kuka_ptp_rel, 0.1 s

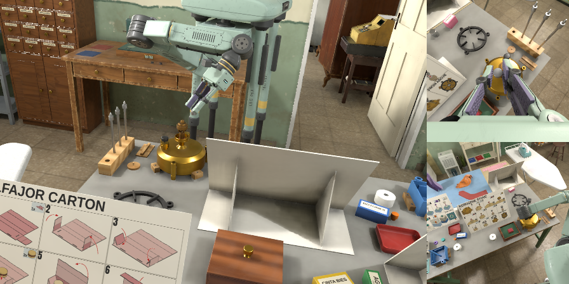R joints 43 116 -65 136 -87 115 128, 591 74 1027, 55 -40 -74, -59 -81 0, 18. Torso joints 617. Base. Camera 1593 509 1485, -83 -30 -47, -38 92 7

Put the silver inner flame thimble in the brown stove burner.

PTP_REL {A1 1.18, A2 -0.06, A3 -0.35, A4 -0.32, A5 -0.18, A6 -0.19, A7 0.04}
GRIP(9.4)
